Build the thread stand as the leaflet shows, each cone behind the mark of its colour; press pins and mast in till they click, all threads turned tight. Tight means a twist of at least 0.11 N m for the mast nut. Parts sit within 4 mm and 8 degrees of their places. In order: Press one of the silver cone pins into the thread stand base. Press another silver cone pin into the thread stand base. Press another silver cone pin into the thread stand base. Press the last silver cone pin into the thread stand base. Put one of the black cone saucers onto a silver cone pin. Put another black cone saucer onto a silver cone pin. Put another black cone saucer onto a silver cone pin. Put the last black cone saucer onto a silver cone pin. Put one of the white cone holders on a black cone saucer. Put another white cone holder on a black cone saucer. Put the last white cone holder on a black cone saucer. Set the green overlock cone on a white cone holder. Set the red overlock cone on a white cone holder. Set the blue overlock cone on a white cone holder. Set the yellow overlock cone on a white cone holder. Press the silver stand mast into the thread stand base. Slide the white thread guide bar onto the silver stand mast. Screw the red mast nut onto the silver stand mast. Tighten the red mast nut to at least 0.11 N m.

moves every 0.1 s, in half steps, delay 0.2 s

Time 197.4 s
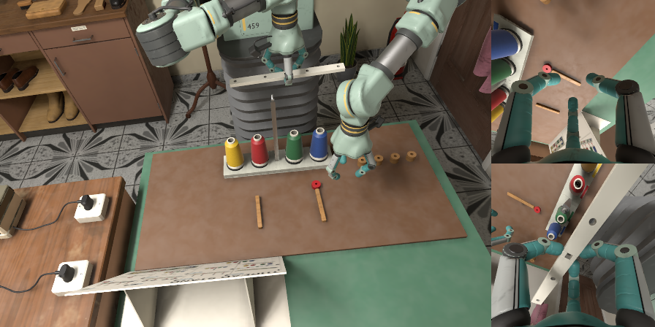C550 R504642437500600500494500600023t500476633i514510631m486510631e440592411 L538682386499600500589501455046t500531646i527484647m473484646e583586427

hold
hold
L496496501
hold
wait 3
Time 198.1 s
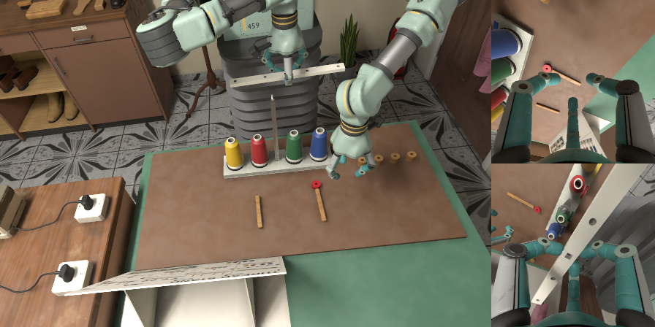C550 R504642437500600500494500600023t500476633i514510631m486510631e440592411 L538682386499600500589501455046t500531646i527484647m473484646e583586427

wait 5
R483500489499500501500
R469500478497500503500
R457502466496498501500
R456502465496498501500
R459504468496498501500
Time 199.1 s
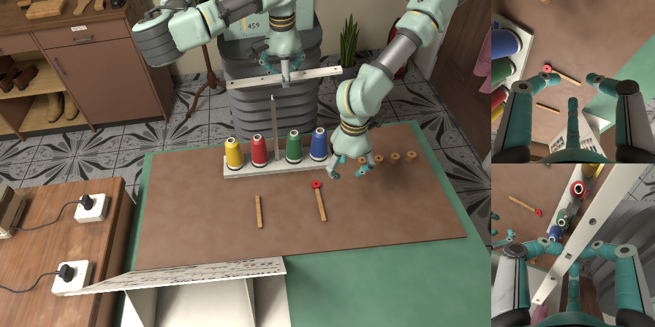C550 R502643434499600499494501600023t500476633i514510631m486510631e438592411 L538682386499600500589501455046t500531646i527484647m473484646e583586427

R466504472
R477508483497500503500
R489516492
R497520500499500501500
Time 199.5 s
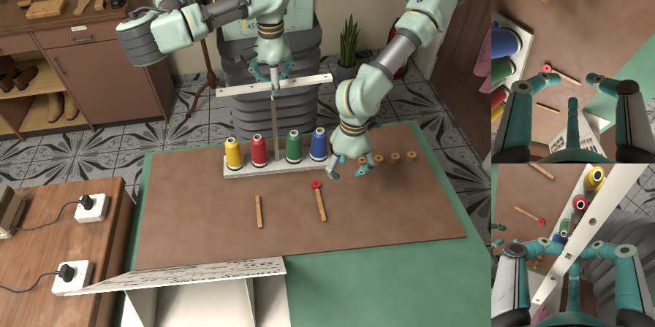C550 R495644428498600497493503600023t500476633i514510631m486510631e430591412 L538682386499600500589501455046t500531646i527484647m473484646e583586427

R500524503
R500522503
R497522503
R497520503
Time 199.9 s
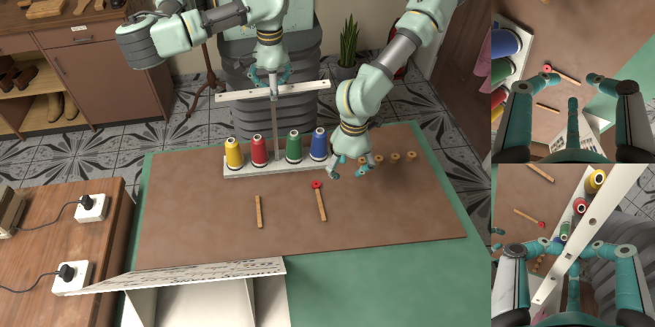C550 R494647427498600497493503600023t500476633i514510631m486510631e429593412 L538682386499600500589501455046t500531646i527484647m473484646e583586427

R497522503
R500522503
R500520503
R500512503
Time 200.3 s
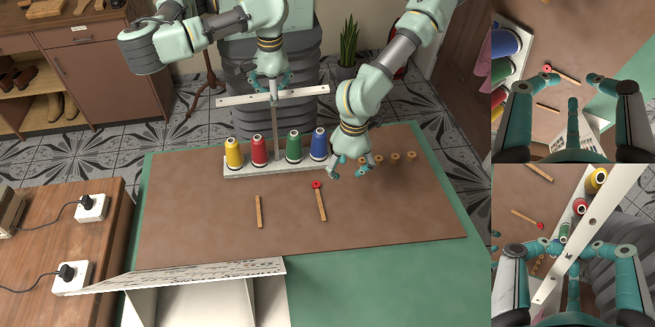C550 R494651428498600497492503600023t500476633i514510631m486510631e429596411 L538682386499600500589501455046t500531646i527484647m473484646e583586427

hold
hold
hold
Rt500504498i498497498 L486514514e499522493
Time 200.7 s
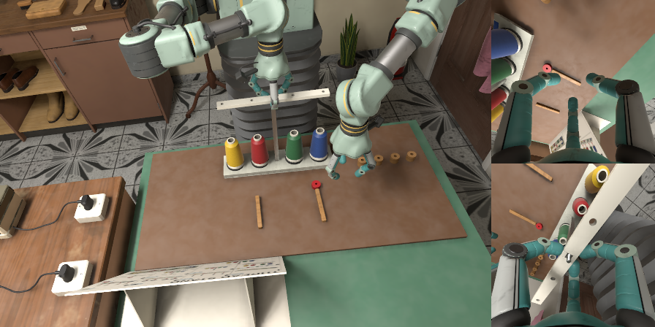C550 R494654428498600497493503600023t500476633i514510631m486510631e429598411 L538681386499600500589501455046t500531646i527484647m473484646e583586427

Rt500501500i499499500m501499500 L473532527e496540487
R499496501t500499500i501500500m499500500 L456556541e487550482
R499494501t500498500i502501500m498501500 L445570550e474552478
R497476503t500497500i503502500m497502500 L438576554e462554473
R493460501500502500500t500496500i504502500m496502500 L438576554
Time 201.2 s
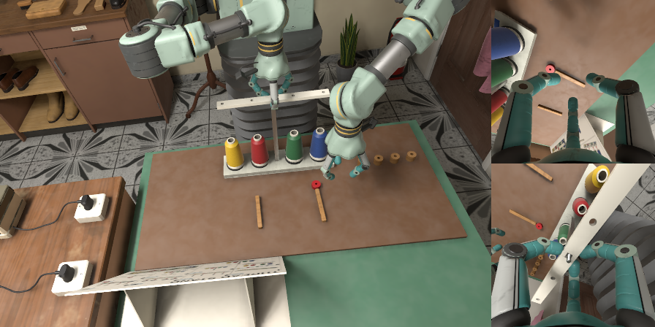C550 R494654428498600497492503600024t500475633i514510632m486510632e429598411 L535686389500600500589500455046t500531646i527484647m473484646e583590426

R476454502500508500500t500493500i512505500m489505500 L448564547
R453460499500516497500t500496500i510504501m490504501 L459550538
R421472498500526497500t500499499 L476526521
R394480494501534499500 L490508510
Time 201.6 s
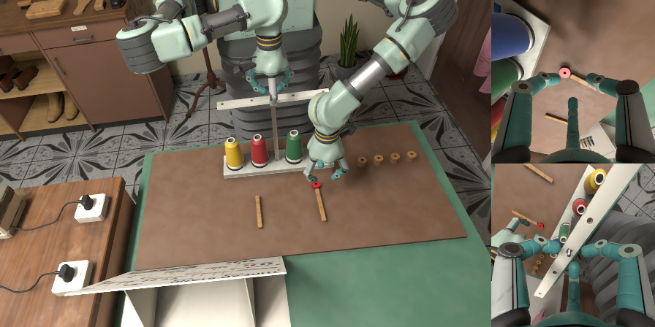C550 R493649427497600497494503600035t500470633i519513632m481513632e428594411 L525699398500600500589501455046t500531646i527484647m473484646e576598422

R374488491501538499500i501500500
R367492492501540499500
R364496493501540499500
R366498494501542499500
